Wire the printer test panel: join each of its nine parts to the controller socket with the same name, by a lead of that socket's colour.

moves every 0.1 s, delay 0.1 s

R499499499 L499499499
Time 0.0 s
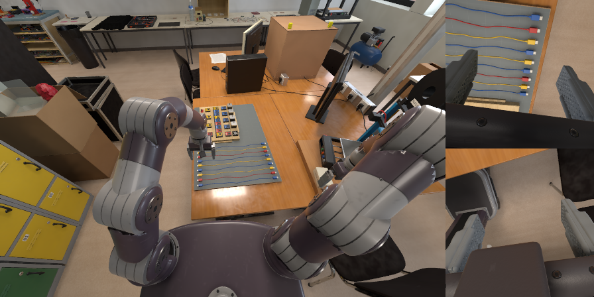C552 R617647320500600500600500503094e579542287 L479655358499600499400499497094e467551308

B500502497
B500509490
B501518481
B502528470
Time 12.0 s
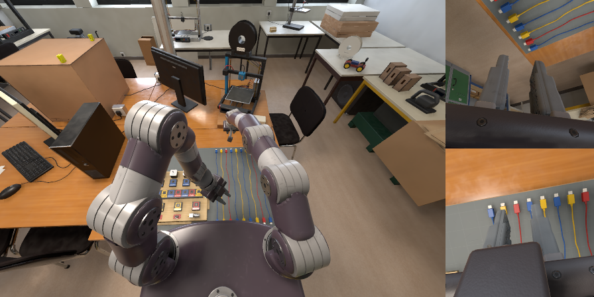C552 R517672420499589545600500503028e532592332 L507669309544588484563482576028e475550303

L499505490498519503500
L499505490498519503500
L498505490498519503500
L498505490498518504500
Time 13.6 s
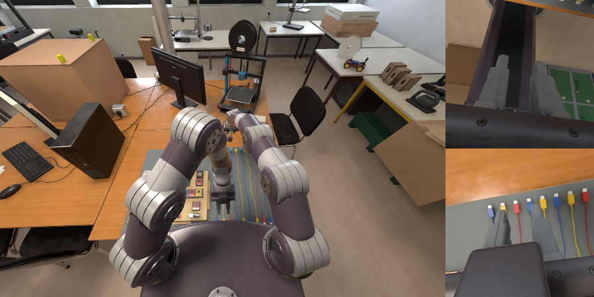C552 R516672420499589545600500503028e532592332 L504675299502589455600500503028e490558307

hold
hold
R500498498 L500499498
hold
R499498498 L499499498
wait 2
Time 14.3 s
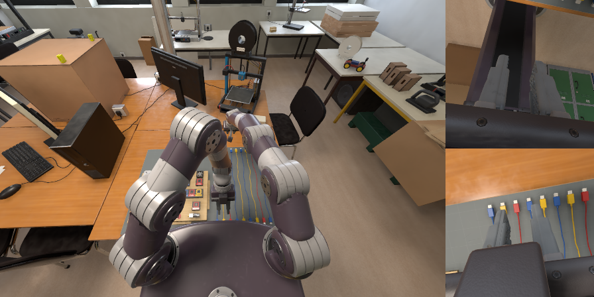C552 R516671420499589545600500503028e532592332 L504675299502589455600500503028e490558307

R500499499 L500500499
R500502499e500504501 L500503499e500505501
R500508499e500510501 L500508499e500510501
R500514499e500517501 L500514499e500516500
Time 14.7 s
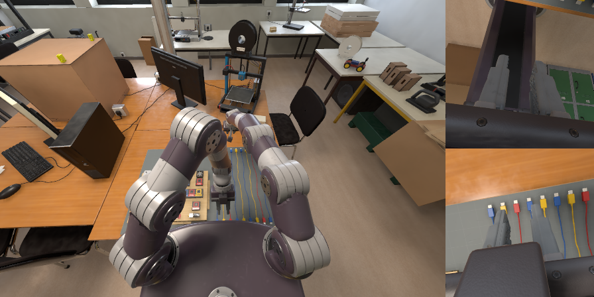C552 R516672420499589545600500503028e532592332 L504675299502589455600500503028e490558307

R500520499e500522501 L500520499e501522501
R500525499e500526501 L499526499e502527503
R500525499e500526501 L499526499e502527503
R500522499e500524501 L500522499e501524501
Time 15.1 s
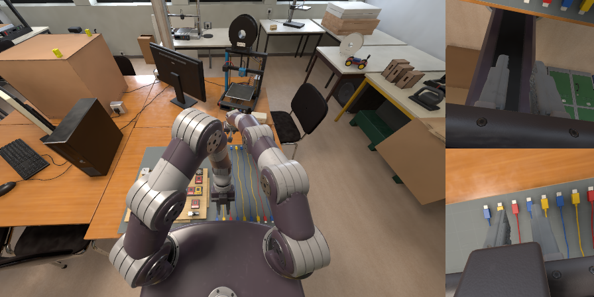C552 R516673420499589545600500503028e532593332 L504677299501589454600500503028e491559308

R500520498e500522500 L500520499500500500500e500522500
R499522498e500524501 L500522499e500524501
R499522499e500525501 L499523499e500524501
R500522499e500524501 L500522499e500523500
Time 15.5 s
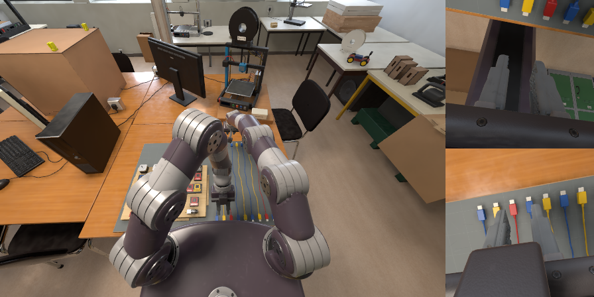C552 R516673420499589545600500503028e532593332 L504677299501589454600500503028e491560308

R500520499e500523500 L500520499e500522500
R500519499e500522500 L500520499e500521500
R500519499e500522501 L499521499e500522501
R500521499e500523501 L499521499e500522500
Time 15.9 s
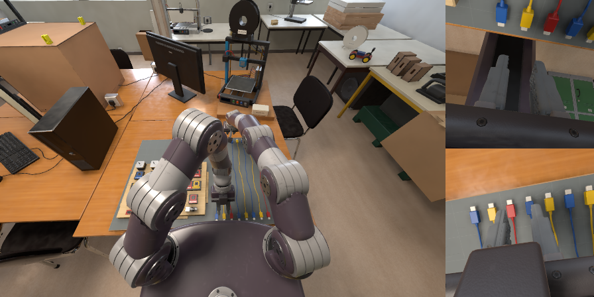C552 R516673420499589545600500503028e532593332 L504677299501589454600500503028e491560308

R500521499e500523501 L500521499e500522500
R499520499e500523500 L500521499e500522500
R499517499e500521500 L500518499e499520499
R500511499e500516499 L500511500e497514497
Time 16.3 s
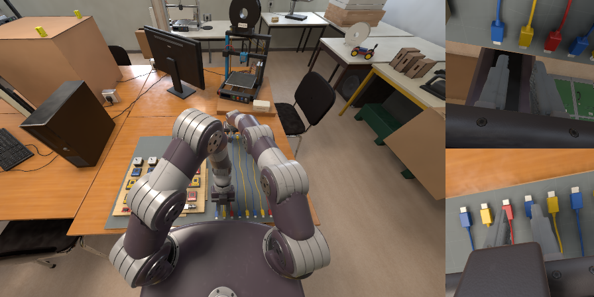C552 R516673420499589545600500503028e532592332 L504676299501589454600500503028e490559308

hold
R500500499
L500500499
hold
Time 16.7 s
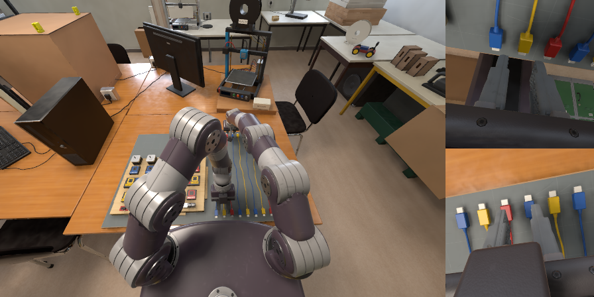C552 R516671420499589545600500503028e532592332 L504675299501589454600500503028e490558307

hold
L500501499498500500500
L500502499496500500500
L500504501492500500500
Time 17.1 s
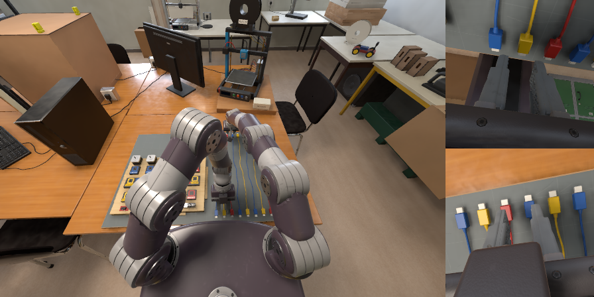C552 R516671420499589545600500503028e532592332 L504676299501588452600500503028e490559308

L500505502489500500500
L500507502486500499500
L501508502485500499500
L501508502485501499500
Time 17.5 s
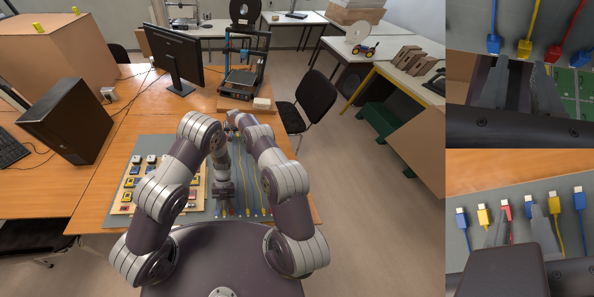C552 R516671420499589545600500503028e532592332 L504678300502577436600500503028e491569316

L500508502487501499500
L500507501490500500500
L500506500493499500500
L500504499496500500500
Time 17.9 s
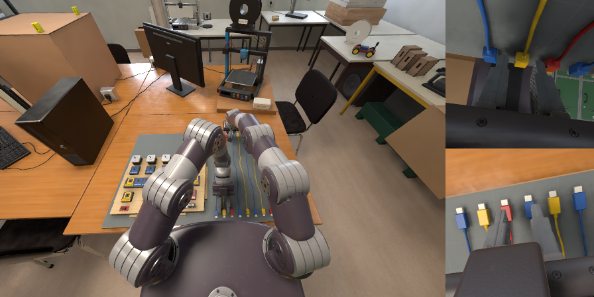C552 R516671420499589545600500503028e532592332 L505681301501566425600501502028e491579322

L500503499498500500500
L500501499499500500500
hold
hold
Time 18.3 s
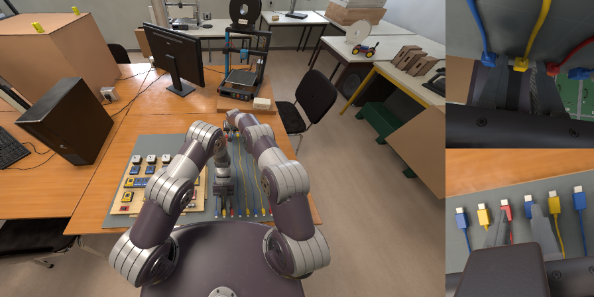C552 R516671420499589545600500503028e532592332 L505682301501564423600501502028e491581323

L500499500500500500472
hold
hold
hold
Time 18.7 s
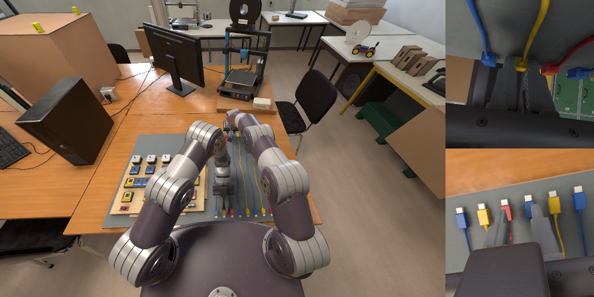C552 R516671420499589545600500503028e532592332 L505682301501564423600501502014e491581323

L500499499501500499500
L500494501502500498500
L499488504504500498500
L498483507507501496500
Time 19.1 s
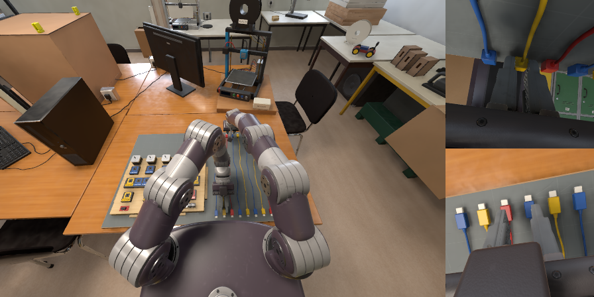C552 R516671420499589545600500503028e532592332 L505680302503566425600498502014e490578322

R499499498 L497479508511501495500
R496499498 L495479508514502494500
R491498499499500500500 L493482508517503494500
R484498499498500500500 L492486507518503494500
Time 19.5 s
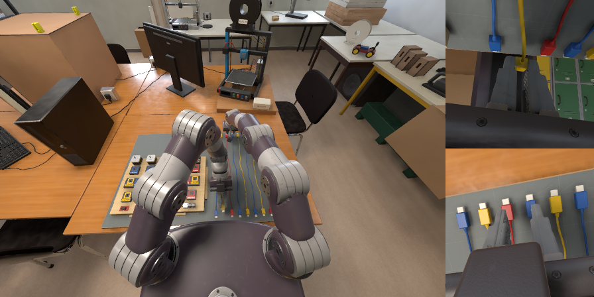C552 R515671420499589545600500503028e531592332 L503672306507579439599490499014e485563315

R479499498497500500500 L491489505518503494500
R475501499498500500500 L491490504518503495500
R475503499 L492491504517502495500
R481506499 L493491503515502494500
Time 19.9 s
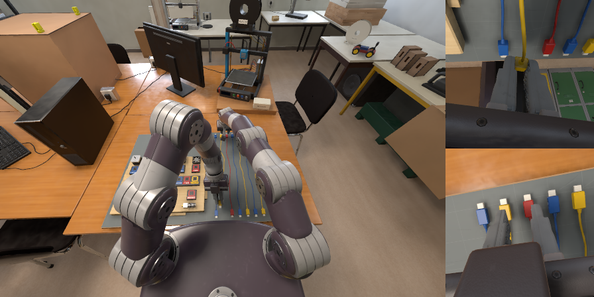C552 R505672420499591542600500503028e526597333 L500668308513591461598482491014e480552306

R486507500502500500500 L493492503514501494500
R493508500503500500500 L495493503511501496500
R498506500503500500500 L496495502508501498500
R500503499502500501500 L498497500504500499500
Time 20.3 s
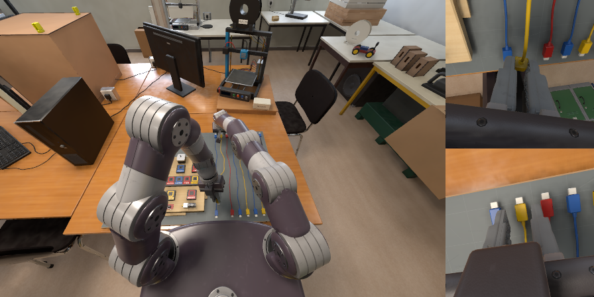C552 R502675420499590545600499503028e524600333 L497666310519595476596478486014e475546300

L500499499
hold
hold
hold
hold
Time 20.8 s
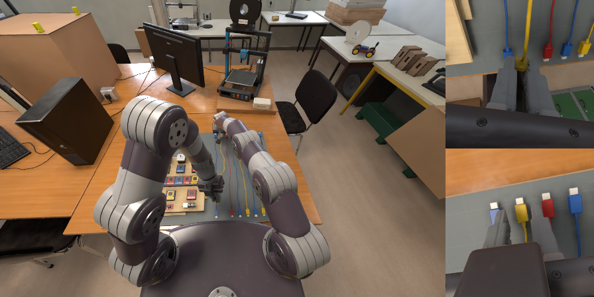C552 R502676420498589545600500503028e524600333 L497665310519595477596477487014e475546299

R501500499502500500500
R501501499505500500500
R501502500508500500500
R500502500511501500500
R500503499514501500500
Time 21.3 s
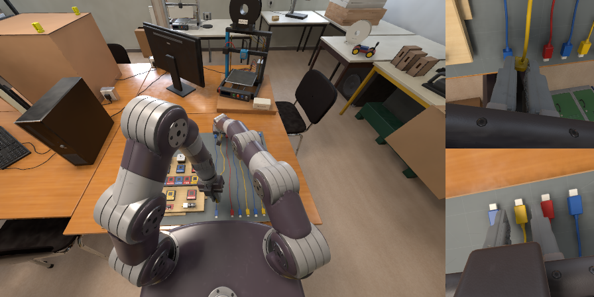C552 R502677420499585552600500503028e524598330 L497665310519595477596477487014e475546299

R500505498516500500500
R499506498516499501500
R499506499514500501500
R500505499510500500500
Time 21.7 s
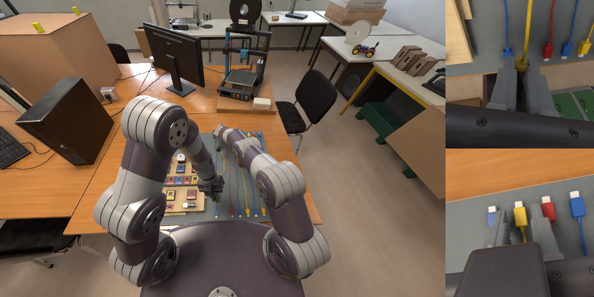C552 R502679420498572570600500503028e525606323 L497665310519595477596477487014e475546300

R501505498507500500500
R501503498505500500500e502514493
R501502499504500500500e500508497
R500500499e499503500
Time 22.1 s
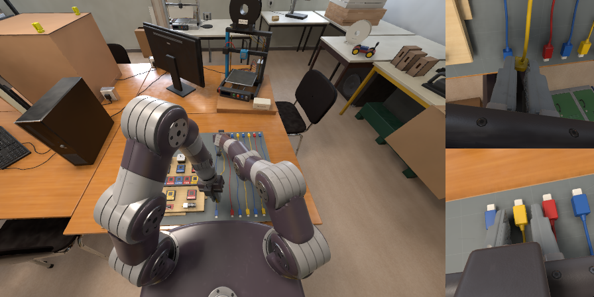C552 R502681420498565576600500502028e526611319 L497665310519595477596477487014e475546299

Re499502500
hold
R500499499500500500472
hold
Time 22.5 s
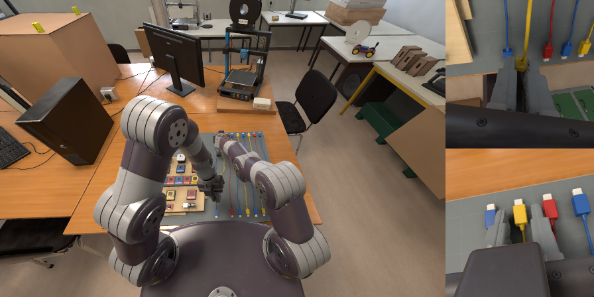C552 R502681420498564577600500502028e526612319 L497665310519595477596477487014e475546299

hold
hold
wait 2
R500494498498500500500 L499499499501502500500
R501489495497501500500 L499498499502503499500
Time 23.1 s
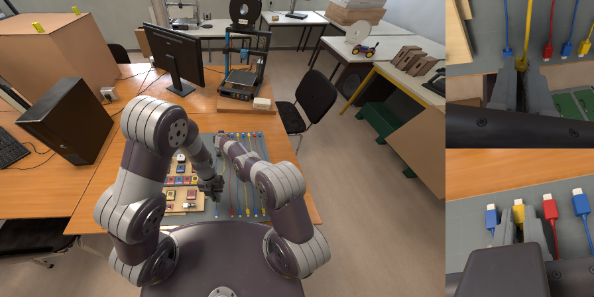C552 R502681420498564577600500502014e526610319 L497665310519595477596477486014e475546299

R501481492494502501500 L498496499503505498500
R501478489491503502500 L498495499504507498500
R500475487489505505500 L497494500505509498500
R501477486487507507500 L497494500506510497500
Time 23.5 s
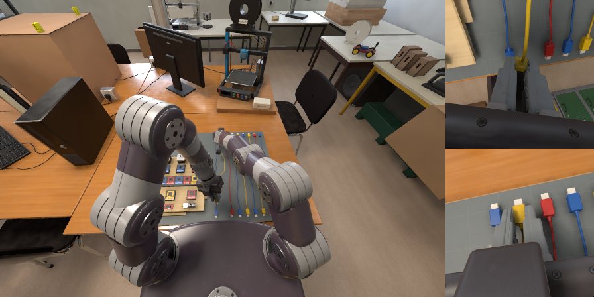C552 R502674417499571570600502499014e525596321 L496664310520596480594476477014e474544297

R501479486486509509500e499456512 L497494499506510497500e496497494
R501482487486510511500 L496494499506510497500
R500483488487509512500 L496493499506511496500
R500485488488509512500 L497493499505511496500
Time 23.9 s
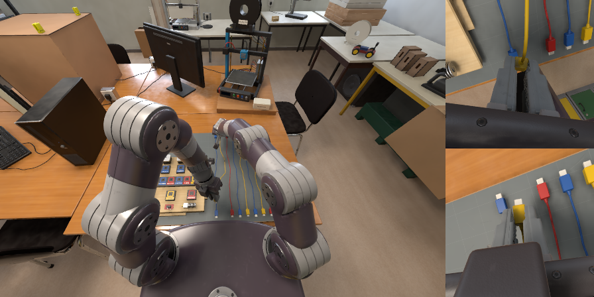C552 R502667411496583556598515485014e526581324 L495662310522596485588474461014e471542293

R499483489488509513500 L497493499505510496500
R499483489489508513500 L497493499505510496500
R498483489489507514500 L497494499505511495500
R498483489490507514500 L497493499504511495500
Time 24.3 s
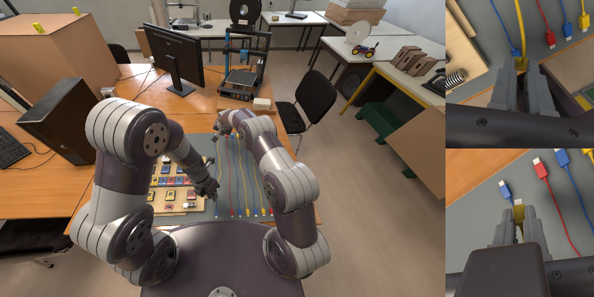C552 R502660407486589543591528471014e529575324 L494660310526596488580472446014e468541290

R498482490491507515500 L497493499504510495500
R498482489492506515500 L495491500504510495500
R498482489493505515500 L492489502505510496500
R497481488493505515500 L488486505505511497500
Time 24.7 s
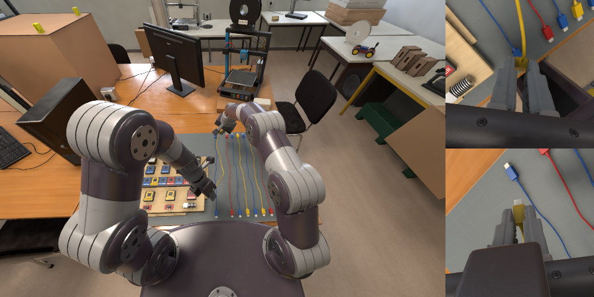C552 R501653403471589534581542458014e534570323 L492657310532594489568469433014e464539286

R495479486494504515500 L483483508505511497500
R493477482495504514500 L480480510505510498500
R490474476495503514500 L479479512506510498500
R487472469494503513500 L479479512506511498500
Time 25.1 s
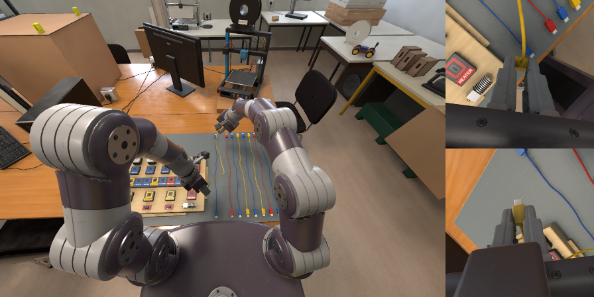C552 R498645396455584530568554450014e538564318 L485649314534594491556472422014e458536281

R485471465494503512500 L479479512506511497500
R484471462494503511500 L478478512506511497500
R484474460494503509500 L478479511506510497500
R485480461494505506500 L479481510506510497500
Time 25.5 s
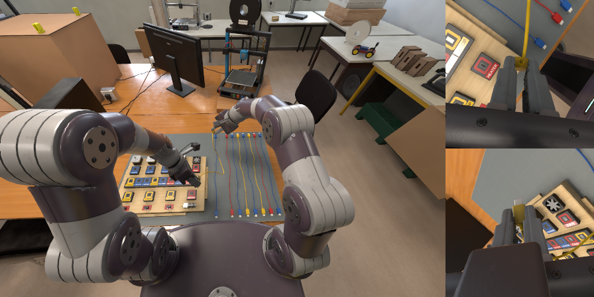C552 R492633382443578526555560443014e539554307 L476641319538592494541477412014e455534277

R487488462493508503500 L478485506506510498500
R488495462492510501500 L477490502507510499500
R490501463491512499500 L476495497508509500500
R492504463490514498500 L476499494509508500500
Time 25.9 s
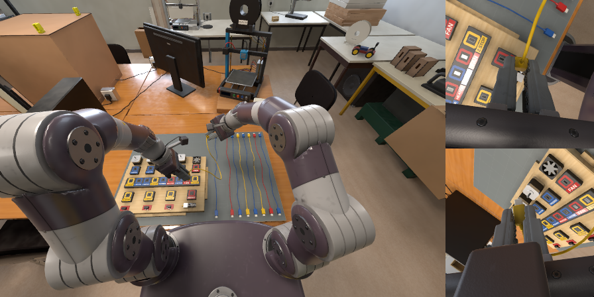C552 R487629367442578526545556431014e538547295 L466635322541591497527485405014e452534274

R492506464489514497500 L477502492509508500500
R492506464489514498500 L477503491509508500500
R492507464489514499500 L476502491509508500500
R492507464489515499500 L476502491509508500500
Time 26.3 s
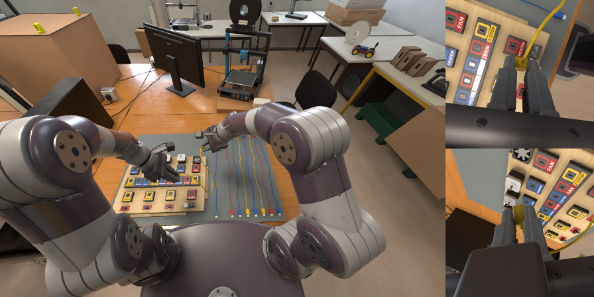C552 R483632352450583525530543415014e537543287 L457636319542591505516497401014e450534271

R491507465489514500500 L478504491508508499500
R491509468488513501500 L479507493507507498500
R491515474487511503500 L482513496504506497500
R491521482487509504500 L485520500501504496500
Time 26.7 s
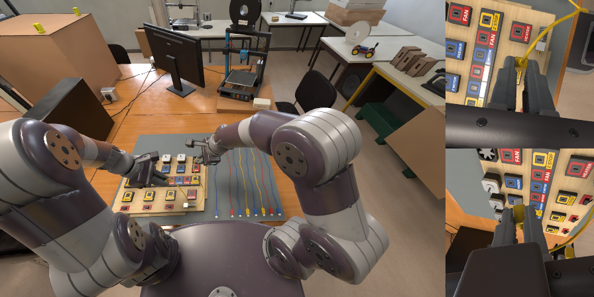C552 R479636339454587520512529405014e535541284 L447638316546588510505509401014e445535274

R490527491486506506500 L489526504498502494500
R489532499486503507500 L492530506496501493500
R489537506487501509500 L494533506495501493500
R490538509489500510500 L495534506496500493500
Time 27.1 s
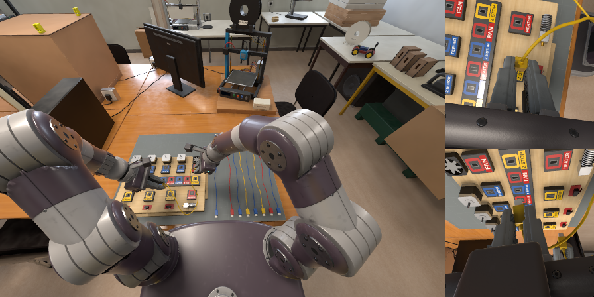C552 R475648336448585507503510401014e530550294 L443649317554584505502504400014e433544287

R491535509493500510500 L495533506497500492500
R493531508496500508500 L497531505498500493500
R495525505498500506500 L498526503500499494500
R497518503500500505500 L499520502501499496500
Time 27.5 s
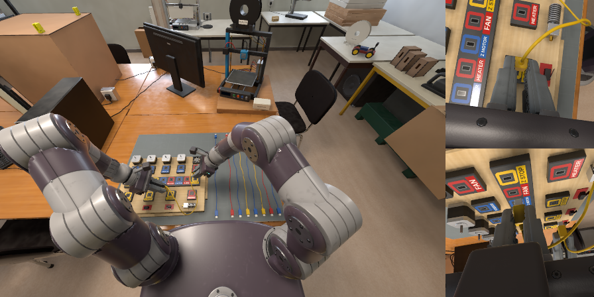C552 R471663339439579498503499400014e527563304 L441663320564577501502500400014e422556297

R500511501 L500513500
R501506500 L501507500500500500500
hold
hold
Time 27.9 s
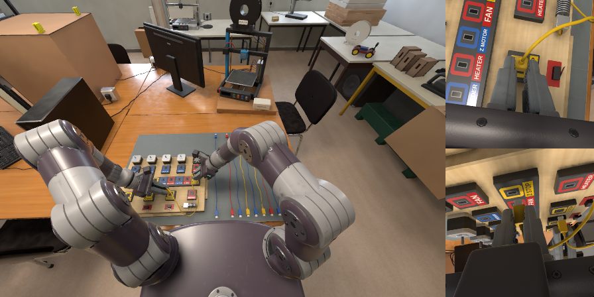C552 R470667340436577498503500400014e526566306 L441668320566575502503500400014e419560300

hold
L501499499
hold
R502499500 L502499499
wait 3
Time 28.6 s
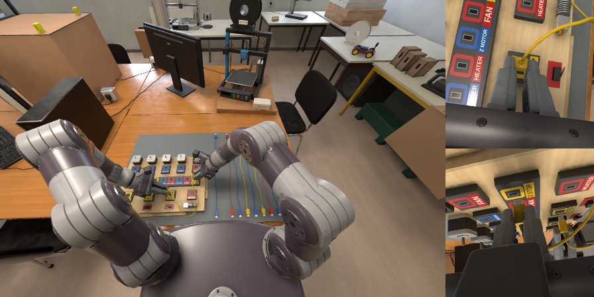C552 R470667340436577498503500400014e527566306 L441668320566575502503500400014e420560300

R500501501 L502500499
R500503503 L503502499
R501504503 L503504500
R501504502 L502504500
R501505500 L501504499
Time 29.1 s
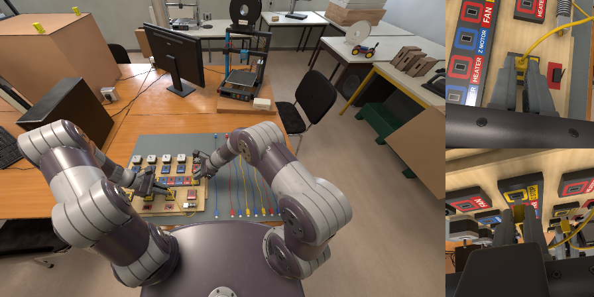C552 R470669341436577498503500400014e526568308 L442669320566575502503500400014e419561300

R501505499 L500505499
R501506498 L500506499
R501507498 L501506499
L501505499
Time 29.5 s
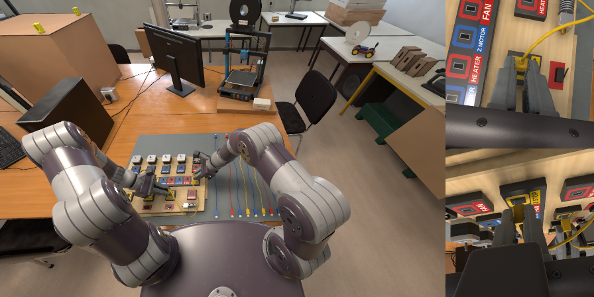C552 R470670342435576499503500400014e526570308 L442672321566575502503500400013e418563302

hold
hold
R501505499
hold
R501507499 L501504500
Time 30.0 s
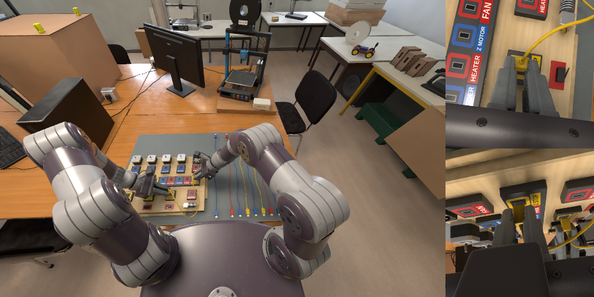C552 R470671342435576498503500400014e526570309 L442672321566575502503500400013e418563302

R501508499 L501506500
R501510499 L501507500
R501511499499500498500 L501507500
R501510498
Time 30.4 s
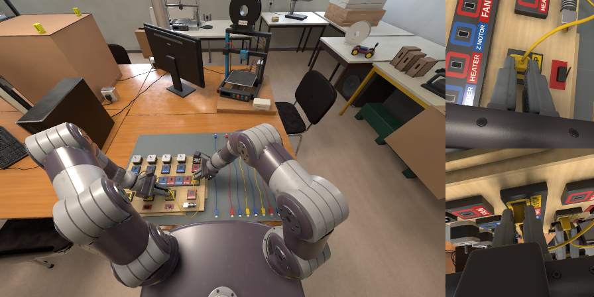C551 R470672342434575498503500400014e526571310 L441673321567575502503500400013e417565303

hold
hold
R500506499 L501503500
R500503499 L501501500
